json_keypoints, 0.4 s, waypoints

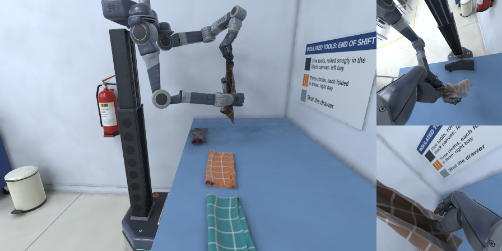R 531 79 1073, -3 98 -18, 100 4 0, 15, tips 16 29 124, 21 57 126, 4 60 126, -13 61 122, -27 68 110. L 486 67 1297, 26 16 -95, 82 48 31, 0, tips 13 -41 125, 22 -51 126, 3 -48 126, -13 -47 121, -28 -48 109. Base. Camera 389 -1168 1282, -12 95 -30, 99 11 -4
{"right": {"points": [535.6, -39.1, 1094.6, 514.2, 78.4, 1073.4, 548.7, 79.6, 1073.4], "thumb": [15.5, 29.3, 124.4], "index": [21.0, 57.2, 125.9], "middle": [4.1, 60.3, 125.5], "ring": [-12.7, 60.7, 121.7], "little": [-27.4, 68.2, 109.6]}, "left": {"points": [453.9, 47.8, 1411.6, 493.8, 71.7, 1300.6, 477.4, 62.1, 1294.4], "thumb": [13.1, -40.5, 124.6], "index": [22.3, -50.6, 125.7], "middle": [3.4, -48.2, 125.7], "ring": [-12.9, -47.4, 121.1], "little": [-27.8, -48.4, 108.7]}, "base": [0.0, 0.0, 0.000]}

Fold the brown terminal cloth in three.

{"right": {"points": [535.6, -39.1, 1094.5, 521.4, 78.6, 1073.4, 541.4, 79.3, 1073.4], "thumb": [14.8, 36.7, 124.4], "index": [21.1, 46.6, 124.2], "middle": [4.1, 50.9, 125.6], "ring": [-12.7, 51.5, 121.8], "little": [-27.4, 58.6, 109.7]}, "left": {"points": [453.8, 47.6, 1411.7, 493.8, 71.6, 1300.7, 477.4, 62.0, 1294.5], "thumb": [16.8, -60.4, 116.8], "index": [19.4, -38.1, 120.2], "middle": [4.7, -43.1, 122.2]}, "base": [0.0, 0.1, 0.000]}
